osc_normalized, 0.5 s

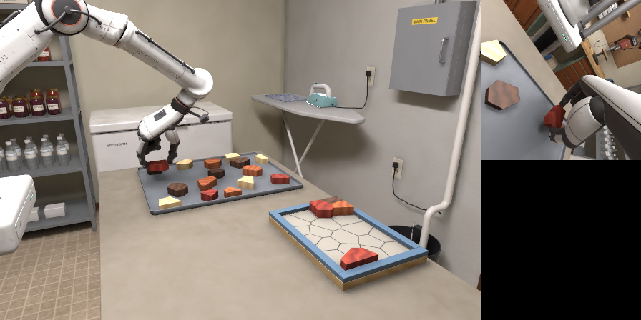R 533 279 916, -1 35 -94, -100 -6 -1, 37, tips 21 27 176, 21 107 178, 9 63 92, -14 60 82, -31 58 75. Base. Camera 382 -844 1283, 35 88 -32, 93 -38 -2

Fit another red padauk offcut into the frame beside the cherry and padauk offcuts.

[0.189, -0.341, 0.088, -0.005, -0.001, 0.533, 0.68, 0.000, 0.000, 0.000, 0.000, 0.000, 0.000, 0.000, 0.000, 0.000, 0.000, 0.000, 0.000, 0.000, 0.000, 0.000, 0.000, 0.000, 0.000]
